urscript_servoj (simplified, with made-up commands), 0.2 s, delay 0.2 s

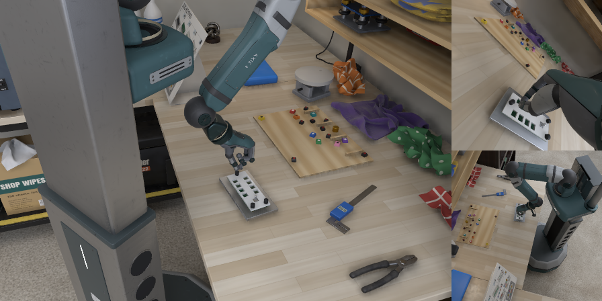R joints 31 87 135 -78 0, 282 -114 67, 0 0 -100, 86 -51 0, 0, tips 16 42 123, 17 54 124, 6 44 73. Torso joints 860. Base. Camera -430 -616 761, 64 49 -59, 62 -79 2
servoj([0.5362, 1.5102, 2.3498, -1.3624, -0.0029])
rq_move(255)
set_thumb([0.016, 0.042, 0.123])
set_index([0.017, 0.054, 0.124])
set_middle([0.006, 0.044, 0.073])
set_torso([0.860])
set_base([0.000, 0.000, 0.0000])

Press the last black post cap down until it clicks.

servoj([0.4860, 1.5552, 2.2774, -1.3354, -0.0001])
rq_move(254)
set_thumb([0.015, 0.038, 0.124])
set_index([0.016, 0.055, 0.126])
set_middle([0.006, 0.043, 0.074])
set_base([0.000, 0.000, -0.0001])
